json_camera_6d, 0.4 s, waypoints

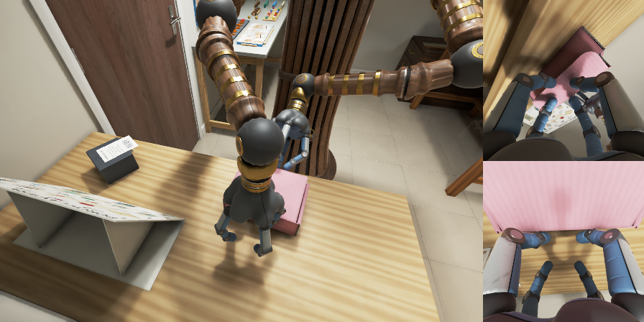R 22 177 570, -3 74 67, 36 63 -69, 76, tips 0 -48 179, 47 0 179, 0 48 179, -47 0 179. L 111 7 697, -36 92 -18, 91 30 -27, 43, tips 0 30 177, 32 -2 178, 0 -33 177, -30 0 177. Base. Camera 1396, 0 -69 -73
{"right": {"position": [0.022, 0.177, 0.570], "rotation": [0.932, -0.219, 0.290, 0.362, 0.631, -0.686], "gripper": 0.076, "thumb": [0.000, -0.048, 0.179], "index": [0.047, 0.000, 0.179], "middle": [0.000, 0.048, 0.179], "ring": [-0.047, 0.000, 0.179]}, "left": {"position": [0.111, 0.007, 0.697], "rotation": [0.193, 0.263, 0.945, 0.914, 0.301, -0.271], "gripper": 0.043, "thumb": [0.000, 0.030, 0.177], "index": [0.032, -0.002, 0.178], "middle": [0.000, -0.033, 0.177], "ring": [-0.030, 0.000, 0.177]}, "base": [0.000, 0.000, 0.000]}

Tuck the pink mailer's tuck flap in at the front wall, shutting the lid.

{"right": {"position": [0.023, 0.176, 0.572], "rotation": [0.927, -0.227, 0.299, 0.374, 0.628, -0.683], "gripper": 0.076, "thumb": [0.000, -0.048, 0.179], "index": [0.053, -0.007, 0.179], "middle": [0.001, 0.048, 0.179], "ring": [-0.047, 0.000, 0.179]}, "left": {"position": [0.106, 0.004, 0.672], "rotation": [0.145, 0.386, 0.911, 0.916, 0.296, -0.271], "gripper": 0.044, "thumb": [0.000, 0.031, 0.177], "index": [0.029, 0.000, 0.177], "middle": [0.000, -0.031, 0.177], "ring": [-0.029, 0.000, 0.177]}, "base": [0.000, 0.000, 0.000]}
